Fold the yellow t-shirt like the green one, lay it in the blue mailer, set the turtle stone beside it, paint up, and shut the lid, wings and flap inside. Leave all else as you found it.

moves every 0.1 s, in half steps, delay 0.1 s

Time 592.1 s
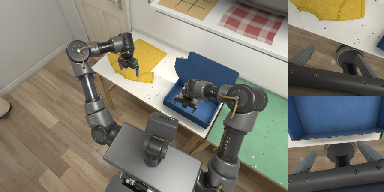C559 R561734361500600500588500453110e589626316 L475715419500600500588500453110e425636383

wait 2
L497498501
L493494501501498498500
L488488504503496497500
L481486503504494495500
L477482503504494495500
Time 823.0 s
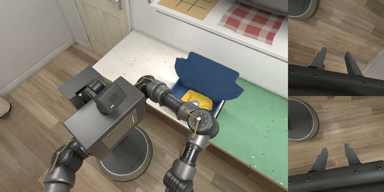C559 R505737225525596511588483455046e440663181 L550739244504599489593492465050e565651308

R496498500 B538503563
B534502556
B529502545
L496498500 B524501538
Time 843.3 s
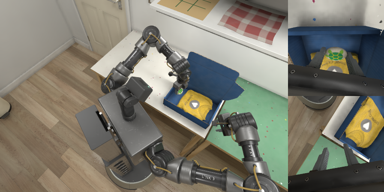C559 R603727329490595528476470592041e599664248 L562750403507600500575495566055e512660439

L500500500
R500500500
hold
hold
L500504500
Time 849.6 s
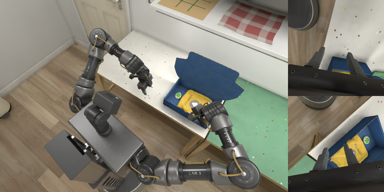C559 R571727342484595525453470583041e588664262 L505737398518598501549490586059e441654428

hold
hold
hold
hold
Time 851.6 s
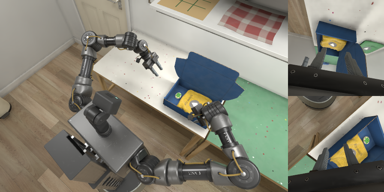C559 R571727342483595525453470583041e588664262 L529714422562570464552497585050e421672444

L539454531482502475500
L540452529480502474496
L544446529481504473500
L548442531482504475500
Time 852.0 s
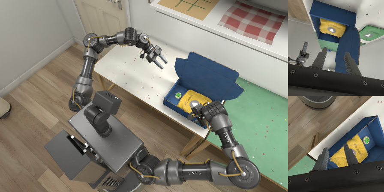C559 R571727342484595525453470583041e588664262 L536705428571554456554498584046e423678446

L553436529482502475500
L557432524482502475497
L559434520482502475500
L560434516482504475500
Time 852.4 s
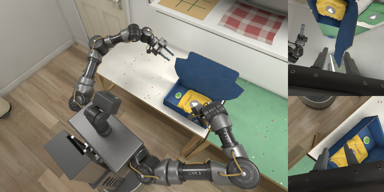C559 R571727342484595525453470583041e588664262 L549689434579533447556500583043e432681445

L559446509481502477500
L556456501483502478497
L548468494485502479500
L544478488488502482500
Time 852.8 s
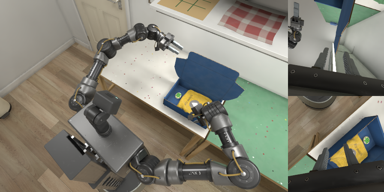C559 R571727342483595525453470583041e588664262 L559681434581517443557500582040e443686442

L543490481492500488500
L543498475498500495497
L542500472
L540504471
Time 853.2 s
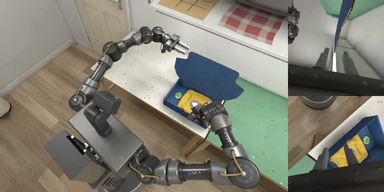C559 R571727342483595525453470583041e588664262 L569680429581511442558500581037e451688439

L536508471
L530508475
L518504484
hold
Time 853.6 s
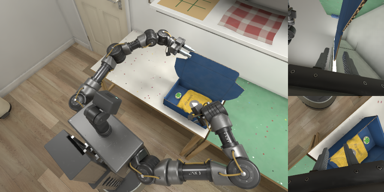C559 R571727342483595525453470583041e588664262 L574682425581511442558500582037e456689436

hold
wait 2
L500500500500500500496
hold
hold
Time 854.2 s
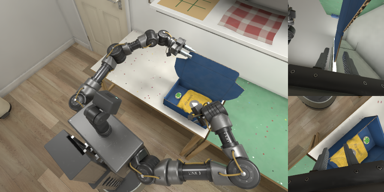C559 R571727342483595525453470583041e588664262 L574681425581511443558500582037e456689436

hold
L500500500500500500496
hold
L500500500500500500496
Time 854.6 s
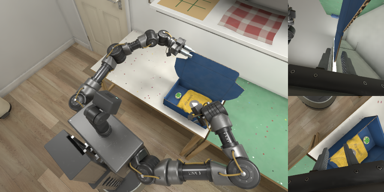C559 R571727342483595525453470583041e588664262 L574682425581511443558500582029e456689436

hold
L498500499500500500496
hold
L500500500500500500496
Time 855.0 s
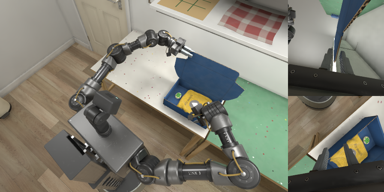C559 R571727342483595525453470583041e588664262 L574682425581511443558500582021e456689436

hold
L500500500500500500497
hold
L498498499500500500496
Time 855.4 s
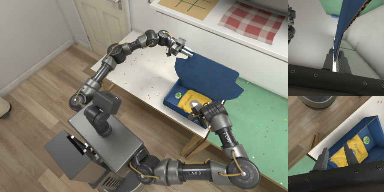C559 R571727342483595525453470583041e588664262 L574682425581511443558500582014e456689436

hold
L500498500500500500497
L500500500
L500500500500500500497
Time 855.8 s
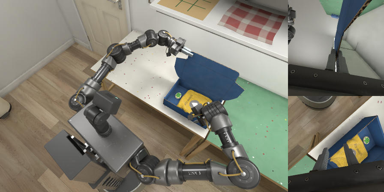C559 R571727342483595525453470583041e588664262 L574681425581511443558500582004e456689436

hold
hold
hold
L498500499503500497500
L497500497509500493506
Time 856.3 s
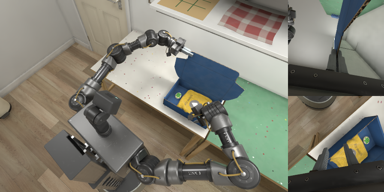C559 R571727342483595525453470583041e588664262 L574682425581511443558499582002e456689436

L494500493515500489500
L494500493519500486500
L494502493520500484500
L492502492522500483500
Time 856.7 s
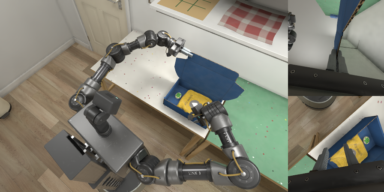C559 R571727342483595525453470583041e588664262 L573682423582510444557484580003e453689438

L493504491524500484500
L492504492525498482506
L493506491527500481500
L494508493527500481506
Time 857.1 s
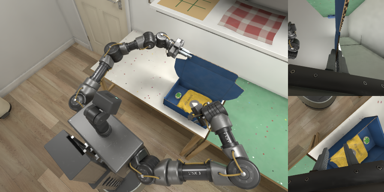C559 R571727342483595525453470583041e588664262 L571682421583510446554467577005e450689440

L494510493527500481500
L494512493528498479506
L494514493530498480500
L496518494530498480506
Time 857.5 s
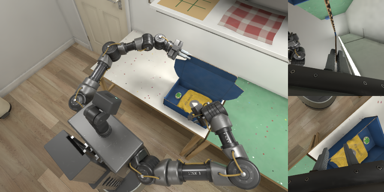C559 R571727342484595525453470583041e588664262 L570682419584508447548445569008e447689441

L496520494532500481500
L495524496532500481506
L496526498532498481500
L498528499530498480506
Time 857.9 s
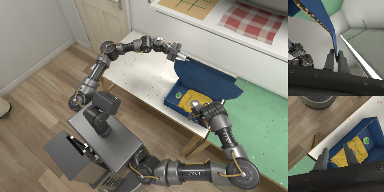C559 R571727341484595525453470583041e588664262 L568684417586505449536423553011e444689442

L500530500529498482500
L499528502529498482500
L498526499531498483500
L499526502529498482500
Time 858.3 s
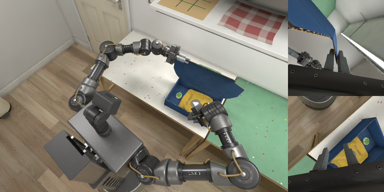C559 R571727342484595525453470583041e588664262 L567687415587503450524410536011e442690443

L499524502528500484500
L501524503527500483500e500498500
L499522502527500483506
L499524502524498484500
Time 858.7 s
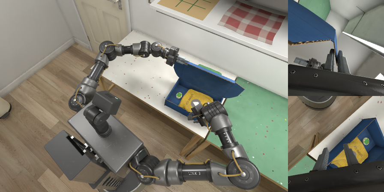C559 R571727342484595525453470583041e588664262 L567689415587501450511402517009e442689443

L501522503523498486500
L502522505521500487506
L501520503521500487506
L501518503518500488506
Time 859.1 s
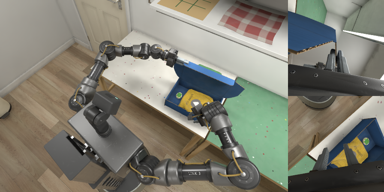C559 R571727342484595525453470583041e588664262 L567692415587500451502400504007e442690444

L501514503515500491506e501496498
L501510503508500497506
L501506503503500499506
hold
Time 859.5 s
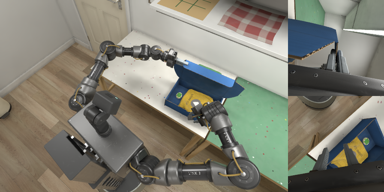C559 R571727342483595525453470583041e588664262 L567693415587499451497400496006e442689443

hold
L499500502500500500510
L500498500500500500521
L500494500
L500494500500500500531
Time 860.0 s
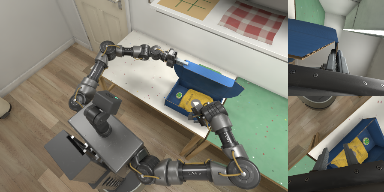C559 R571727342483595525453470583041e588664262 L567693415587499451497400496018e442689443

L500494500
L500494500500500500519
L498492499
L498492499500500500510
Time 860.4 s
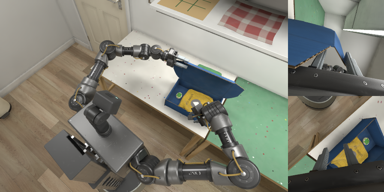C559 R571727342483595525453470583041e588664262 L567692415587499451497400496059e442688443

L495494502
L489496506
L480498511
L472498515500500500496
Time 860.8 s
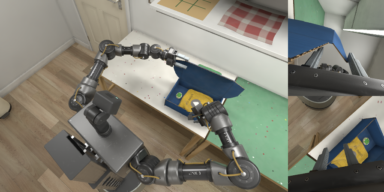C559 R571727342483595525453470583041e588664262 L565690416587499451497400496066e439688444

L466498519
L464500520500500500496
L466502519500500500496
L474500515
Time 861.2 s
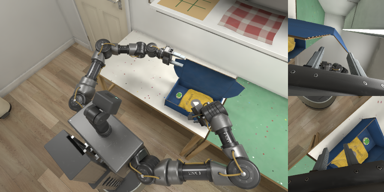C559 R571727342483595525453470583041e588664262 L559690419587499451497400496058e432688446

L485500509
L495500502
hold
hold
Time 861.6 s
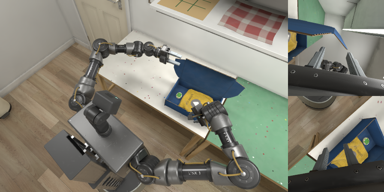C559 R571727342483595525453470583041e588664262 L556690421587499451497400496058e430688447

L500500500500500500497
R504498500501498498500 L497500503499500502500
R513496499504494495500 L491500507496498505500
R522494498507490494500 L486500512492496510500
R526492500509488493500 L485500511490494513500
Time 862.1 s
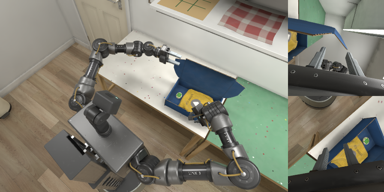C559 R573727342485595526450470581041e588665261 L555691422588500452500400498055e429687447

R528492501509486493500 L484500513490494513500
R530492500510484491500 L483502515488494512500
R532492500511484489500 L480504516488494514497
R534492501511484489500 L480504516487494516500
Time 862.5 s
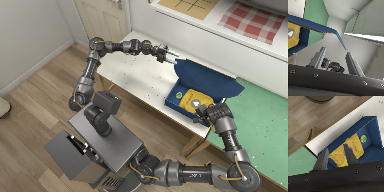C559 R580725342487594532439467572041e589666258 L551691425590506456510401508055e424685448

R534490501511482489500 L480502516486492518500
R537490500513482490500 L480502516486492518500
R538490503514482488500 L482502516486492518500
R540488503514480488500 L482504516483492519500
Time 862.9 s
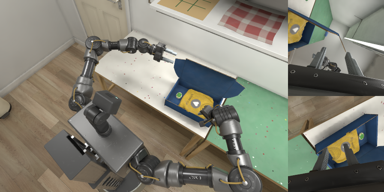C559 R588723342490592539428466560041e589668254 L547692429591513460522404519052e419683448

R540488503514480486500 L484504517483492521497
R539488505514480486500 L484506517483492521500
R541488506516478487500 L485504515483492521500
R543488507516478487500 L488504514483490521500
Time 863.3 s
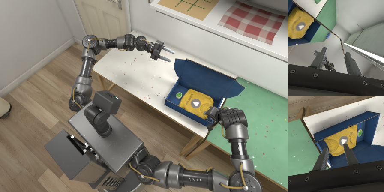C559 R595721343491589545418468547041e590670251 L544693432591520463532411531049e416680447

R543488507516478487503 L492506514483490521500
R542488509514478486500 L495506511482490523500
R542488509514478486500 L496506509482492523497
R541488511517476485500e500504494 L499506508482490523500e508474490
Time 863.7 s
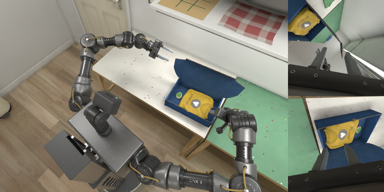C559 R605718345491583554408472527044e590672249 L542694435589531466544423546049e416677446

R541488511517476485500 L501506509482490523500
R541486511517476485500 L503504508482490523500
R538488512516478487500 L505508509482490523500
R538488513516478487500 L506510511482490523500
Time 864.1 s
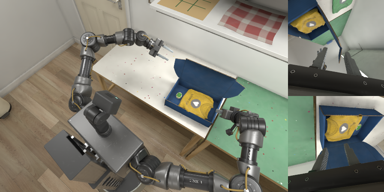C559 R613715348488577562402480507044e590673249 L543695436585541468552438559046e419672444

R538488513517478485500 L507510509482490523496
R538488513517476485500 L507510509482490523500
R535488515516476487500 L508510508482490523500
R535488515516478487500 L510512508482492523500
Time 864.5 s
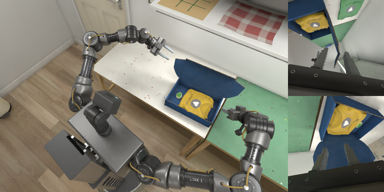C559 R620713350485572568401488491044e591674252 L544697438581549468555454569042e425670442

R534490516514478486500 L510512508483492521500
R534490516514478486500 L508512508483490521500
R532488517516480487500 L507512503483490521497
R530490517515480489500 L507512503483492519500
